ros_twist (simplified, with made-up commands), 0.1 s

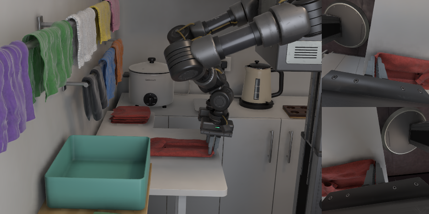R 303 -56 21, 10 12 -99, -99 0 -10, 4. L 303 52 22, 10 -11 -99, 99 0 10, 6. Base. Camera 469 1525 645, 1 -95 -30, -100 -2 1

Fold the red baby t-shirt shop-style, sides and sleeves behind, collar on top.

right_twist: {linear: {x: -0.056, y: -0.002, z: 0.085}, angular: {x: 0.11, y: 0.08, z: 0.00}}
right_gripper: {position: 0.006}
left_twist: {linear: {x: -0.051, y: -0.001, z: 0.080}, angular: {x: -0.11, y: 0.08, z: 0.00}}
left_gripper: {position: 0.006}
cmd_vel: {linear: {x: 0.000, y: 0.000}, angular: {z: 0.00}}
